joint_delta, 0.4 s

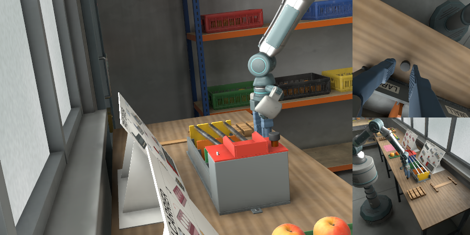R joints 91 49 97 0 34 -46, 24 -581 897, 0 -1 -100, 71 71 0, 37. Torso joints 272. Base. Camera 1349 -153 1343, -84 -48 -24, -47 87 -11

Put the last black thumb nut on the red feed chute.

R499537487500476501500 B500500500
